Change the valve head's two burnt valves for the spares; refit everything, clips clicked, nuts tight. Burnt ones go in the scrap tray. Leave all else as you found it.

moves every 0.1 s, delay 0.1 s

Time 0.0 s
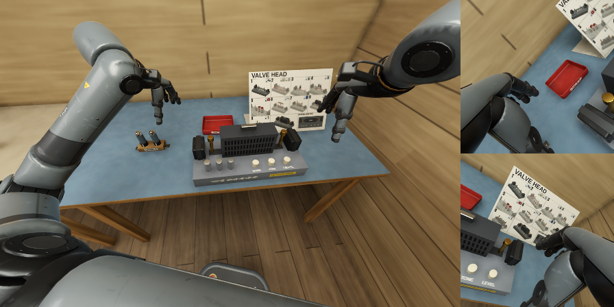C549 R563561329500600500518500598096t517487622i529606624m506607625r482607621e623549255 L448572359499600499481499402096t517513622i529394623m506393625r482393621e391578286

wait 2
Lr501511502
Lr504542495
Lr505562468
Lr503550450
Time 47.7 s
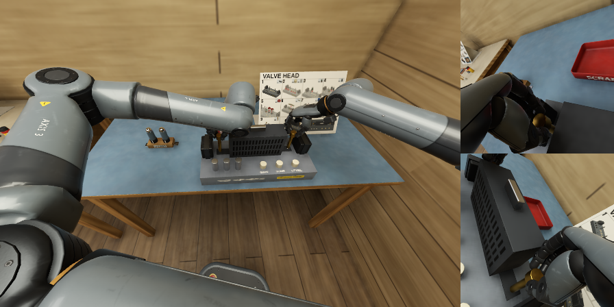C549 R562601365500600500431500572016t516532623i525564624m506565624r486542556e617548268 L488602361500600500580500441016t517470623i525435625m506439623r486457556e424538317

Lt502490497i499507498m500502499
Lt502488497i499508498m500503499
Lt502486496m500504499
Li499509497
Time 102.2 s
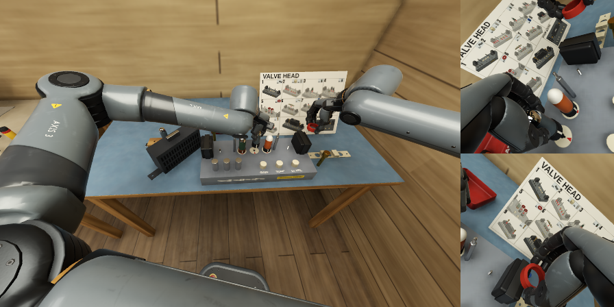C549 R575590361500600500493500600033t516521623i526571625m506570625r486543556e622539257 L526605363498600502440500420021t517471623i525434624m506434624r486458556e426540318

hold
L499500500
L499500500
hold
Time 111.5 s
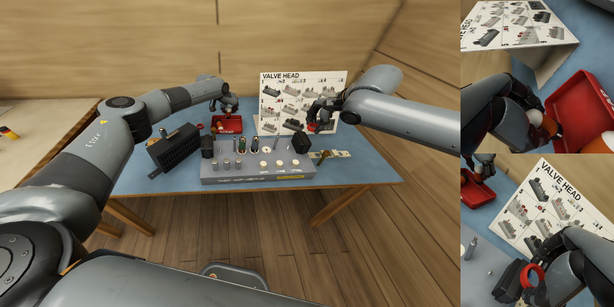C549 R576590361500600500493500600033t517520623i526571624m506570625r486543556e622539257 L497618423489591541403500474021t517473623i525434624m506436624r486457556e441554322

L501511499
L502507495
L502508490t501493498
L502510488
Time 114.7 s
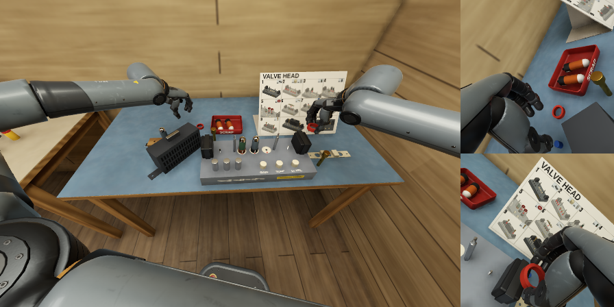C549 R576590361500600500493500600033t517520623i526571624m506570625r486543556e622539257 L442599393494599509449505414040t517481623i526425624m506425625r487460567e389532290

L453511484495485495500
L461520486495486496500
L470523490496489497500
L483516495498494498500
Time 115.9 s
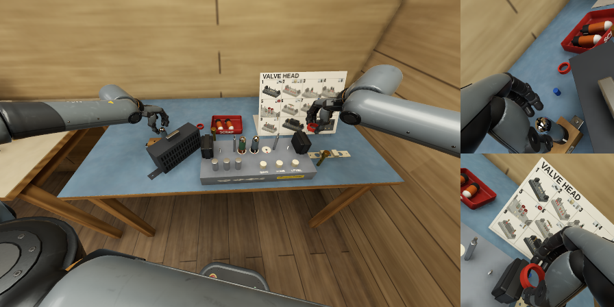C549 R576590361500600500493500600033t517520623i526571624m506570625r486543556e622539257 L421615386500600500471500404039t517481623i526426624m506426625r487460567e385535283

L499508500t500496500i500504500m500505500
L500504499t500496500i500504500m500505500
Lt500496500i500504500m500505500
Lt500496500i500504500m500506500
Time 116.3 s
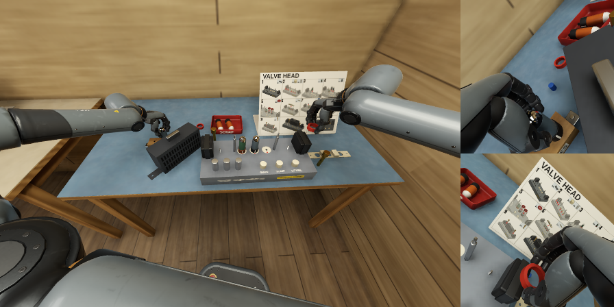C549 R576590361500600500493500600033t517520623i526571624m506570625r486543556e622539257 L421620386500600501471500404027t517475624i526431624m506432625r487460567e385537284

L500501500t500501500i500504500m500500499
Lt499500500i500499500m500502499
Lt500492498i500502499m500505498r500500499
L500499500t501484496i500505499m500508498r500500497
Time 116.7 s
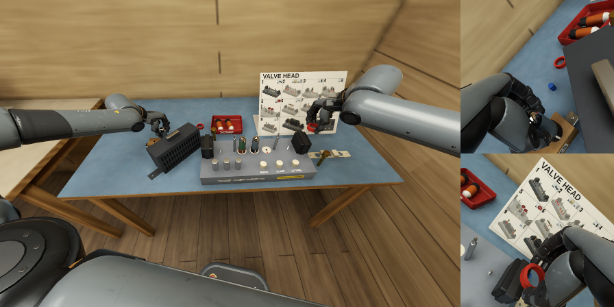C549 R576590361500600500493500600033t517520623i526571624m506570625r486543556e622539257 L421620385500600501471501404025t517475624i525434625m506434625r487460567e385537284

L500494500t502482495i499508498m500509497
L500486500r500500497
L500470499i499508498m500510497r500500497
Rt500517496i500492498 L500455499t501487497i500506498m500508497r500500497
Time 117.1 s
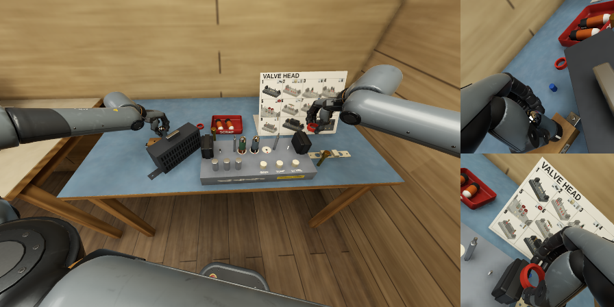C549 R576590361500600500493500600033t517520623i526571624m506570625r486543556e622539257 L421618385500600501471501404021t517472623i525434624m506435625r487460563e385536283

L501448499t501485496i499507498m500509497r500500497
L500451499499500500500t501486496m500508497r500500497
L500469499t502484495m500509496
Ri500492498m500491497 Lt502482495i499508498m500510496r500499498
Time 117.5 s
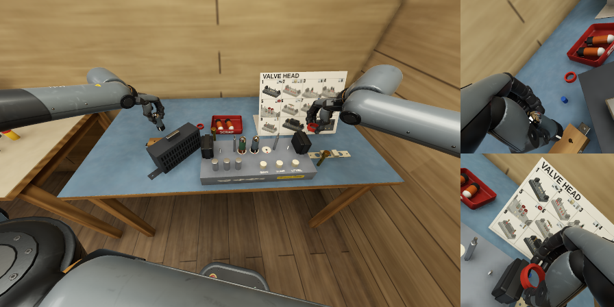C549 R576590361500600500493500600033t515520623i526571624m506570625r486543556e622539257 L421598385500600501471501404021t517473623i525435624m506435625r487460559e384531279

Rt502518496i500492498 Lt501487497i500506499m500508498
Ri500491498 L500500501r500499499
R500498500500499500500t502519496i500491498m500490497 L501496500r500499499
R500490499500494500500 L506479499r500499499
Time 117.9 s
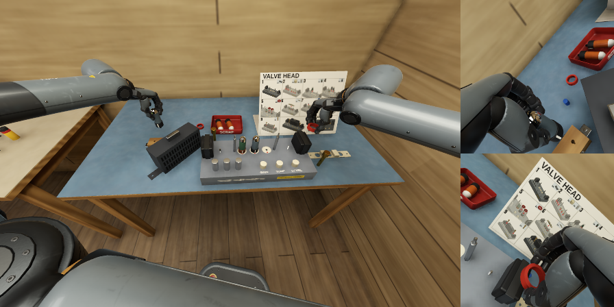C549 R576590361500600500493500600033t515521623i526571624m506570625r486543556e622539257 L421595385500600500471500404021t517473623i525435625m506435625r487459557e384530279

R500481499500488500500t503520496 L513464497e502489497
R501476500500485500500 L529468494t502485496m500508496r500499500e503491501
R501476499500484500500 L544483491t501486496
R501476500500484500500 L552496491t501485496r500499500
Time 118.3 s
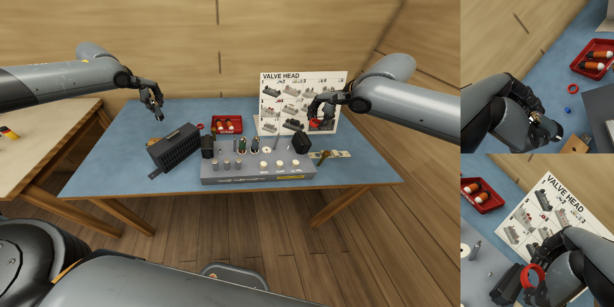C549 R576583361500600500479500598033t516521623i526571624m506570625r486543556e622537256 L427584384500600500471500404021t517473623i525435625m506435625r487458557e385528278

R500478501499484500500 L554499492t502483496i499507498
R499486500499486501500 L553501491t502481494i499508497m500510496
R499495500500489501500 L553500490
R500500500500494500500 L554499490e515498522
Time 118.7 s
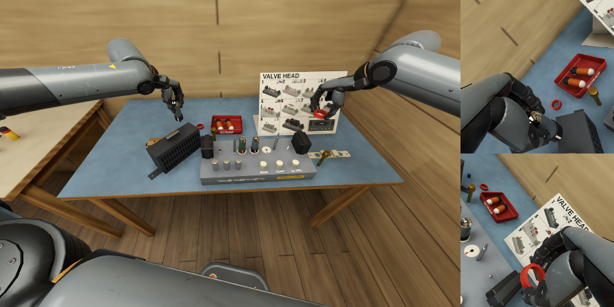C549 R575575361500600500457500590033t516521623i526571624m506570625r486543556e621535257 L450584380500600500471500404021t517472623i525435624m506435625r486457557e388528285

L553500490
L553500490
R500500500 L553500490
L553499491
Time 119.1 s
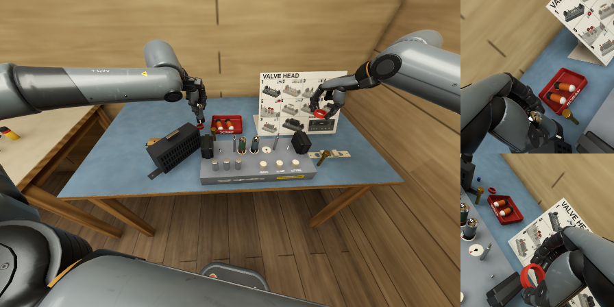C549 R575575361500600500452500588033t516521623i526571624m506570625r486543556e621535258 L472583376500600500471500404021t517472623i525435624m506435625r486457557e395528295

L553499491e530499527
L553500490e532497525
L553500490500500500500t501484496i499507498m500509497
R500500499 L553500490t501487497i500506499m500507498
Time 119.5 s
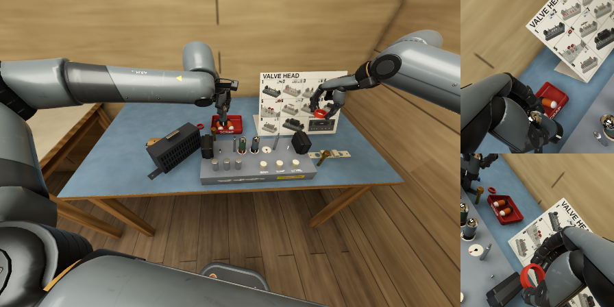C549 R576575361500600500452500588033t516521623i526571624m506570625r486543556e621535258 L498583372500600500471500404021t517472623i525435624m506435625r486457557e411528309

L552500490t501486496m500508497
L553500490t501487496e542499518
L552501490t501487497m500508497e543498515
L551506490t501486496
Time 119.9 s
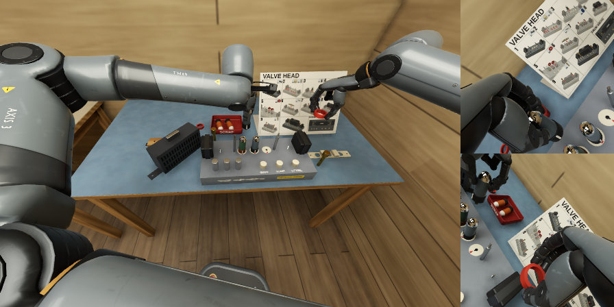C549 R576575361500600500452500588033t516521623i526571624m506570625r486543556e621535257 L518583368500600500471500404021t517472623i525434625m506435625r486457557e424528315

L547513491t501484496i499508498m500509497
L535525494t501486496i500506498m500508497
L521535497t502484496i499507498m500509497
L509541499t502482495i499508498m500510496e511517504
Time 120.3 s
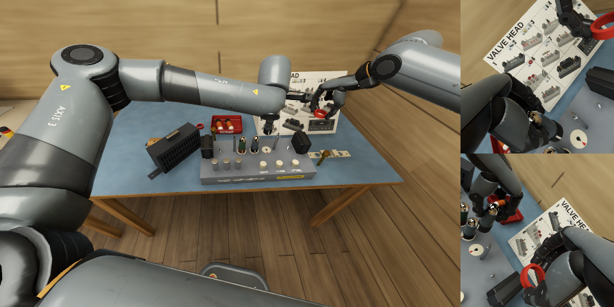C549 R575575361500600500452500588033t516521623i526571624m506570625r486543556e621535258 L537589365499600500471500404021t517473623i525435624m506435625r486457557e441531320

L502540500t502481494i499509497
L500526500
Lt501484496i499507498m500509497
L500500499500499500500t501486496i500506498m500508497
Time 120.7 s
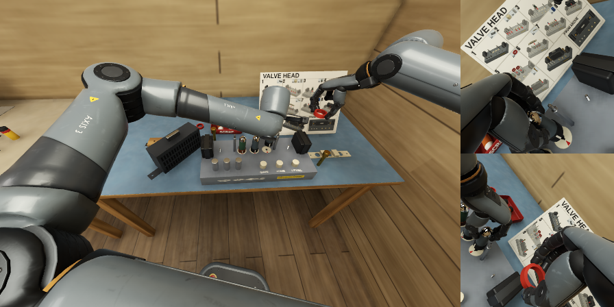C549 R576575361500600500452500588033t516521623i526571624m506570625r486543556e621535257 L540605365500600500471500404021t517472623i525435624m506435625r486457557e445538322

Lt501487497
hold
L499500500
L499503500
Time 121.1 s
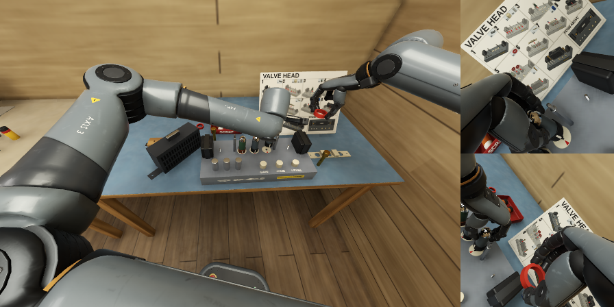C549 R576575361500600500452500588033t516521623i526571624m506570625r486543556e621535258 L540605364500600500472500404021t517473624i525435624m506435625r486457557e445538322

L499506499
L499507498
L498507498
L498507500
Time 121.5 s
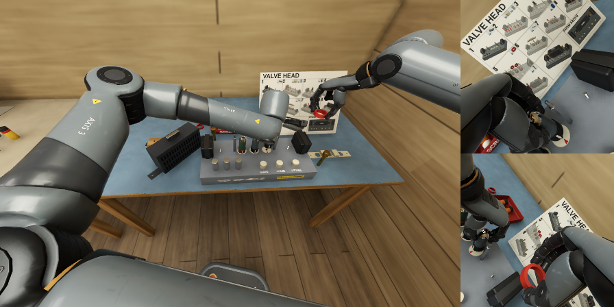C549 R576575361500600500452500588033t516521623i526571624m506570625r486543556e621535257 L540607364499600500472500404021t517473624i525435624m506435625r486457557e445539322

L499507502
L500506502
L500506500
L500507499
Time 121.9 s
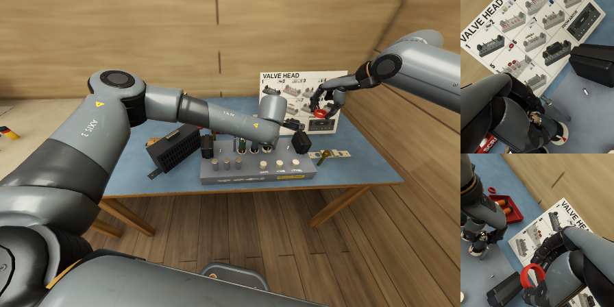C549 R576575361500600500452500588033t516521623i526571624m506570625r486543556e621535257 L539610364499600500472500404021t517473624i525435624m506435625r486457557e445541322

L500507500
L500504500
hold
L499501500
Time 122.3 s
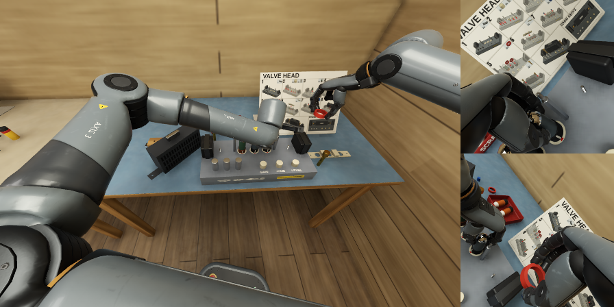C549 R576575361500600500452500588033t516521623i526571624m506570625r486543556e621535258 L540612364500600500472500404021t517473624i525435624m506435625r486457557e445543322

hold
Lt501489497i500504499m500505498
Lt500496500i500501500m500502500
L500500500t500501500i500499500m500499500
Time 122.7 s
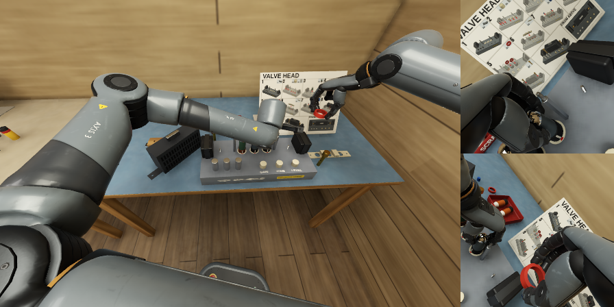C549 R576575361500600500452500588033t516521623i526571624m506570625r486543556e621535258 L539612364500600500472500404021t517473624i525435624m506435625r486457557e445543322

Lt500501500i500499500m500499500
L500500500t500502500i500498500m500498500
Rt503520496i500491499m499490497 Lt500502500i500498500m500498500
L500499500t500505500i501494500m500493500r500501502
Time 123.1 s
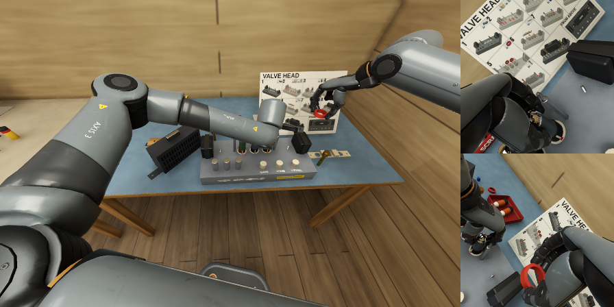C549 R576575361500600500452500588033t516521623i526571624m506570625r486543556e621535258 L539612364499600500472500404025t517475624i525433624m506434625r486457557e445543322

L500495500t500506499i501493500m500492499r500501505
L500488500t500505500r500501505
L500473500t500502500m500497500r500501505e497482498
R496501500 L498460501t500502500i500498500m500498500r500501505
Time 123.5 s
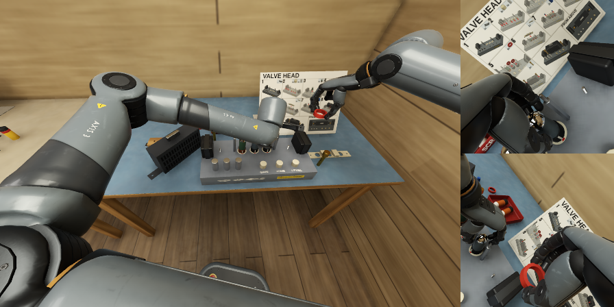C549 R576575361500600500452500588033t517521624i526572625m506570625r486543556e621535257 L539609364499600500472500404039t517481624i526426624m506425624r487458562e444539322

R479508500 L487463508t500506500i501494500m500494500r500501504
R460517501 L473476517500501500500
R450521503e492506519 L462489525
R448522503e490506521 L457498528500501500500
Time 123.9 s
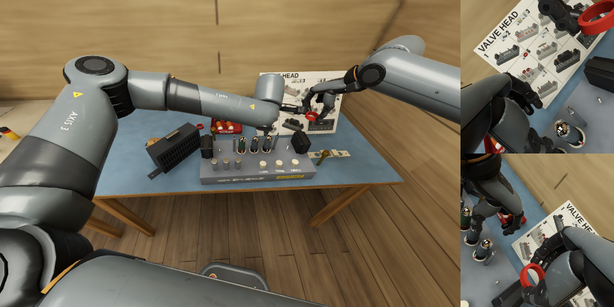C549 R564580362500600500452500588033t517521624i526572625m506570625r486543556e618537263 L532595370500600500471500404050t517487624i527420624m506420624r487459566e435534320

R449521502e488508523 L456501529500502500500r500500501
R450522501e486510524 L457501529
R450521501 L457503529500501500500
R450522501 L456507529500501500500e478502492
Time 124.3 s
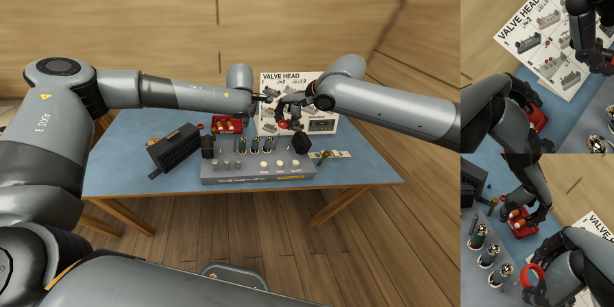C549 R545588362500600499452501588033t517521624i526572625m506570625r486543556e615540271 L516596380500600500469500405052t517488624i527420624m506419624r487459567e426534318

R456525502 L457509529500501500500e482501493
R465528501 L458513528500501500500e484505494
R481519500t501519495i500490497 L459516527e486509495
L460518527500501500500e489510496
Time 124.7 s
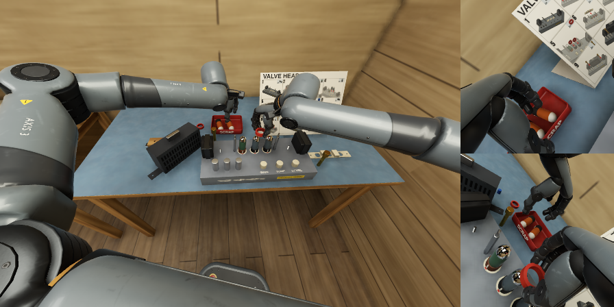C549 R526600362500600499452501588033t517521624i526572625m506570625r486543556e606547282 L495601394500600500467500405052t517488624i527420624m506419624r487459567e416537314

L461520526e493510498
L462522526501501500500e495511499
R500500500 L462525526501502500500e498511500
L462526525
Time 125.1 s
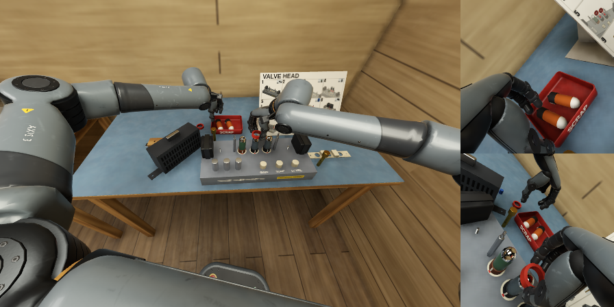C549 R525600363500600500452500588033t517521623i526571624m506570625r486543556e606547282 L478610405500600500466500406052t517488624i527420624m506419624r487459567e414542314

R500500500 L463526525
L464526524500501500500
L468529521
L475530517
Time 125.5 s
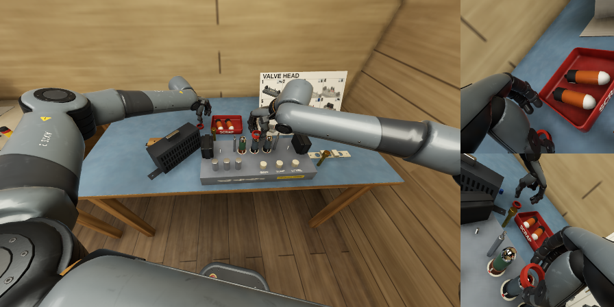C549 R525600362500600500452500588033t517521623i526571624m506570625r486543556e606547282 L464620415500600499464499407052t517488624i527420624m506419624r487459567e416547315

L486520509501500500500
hold
L500499500
hold
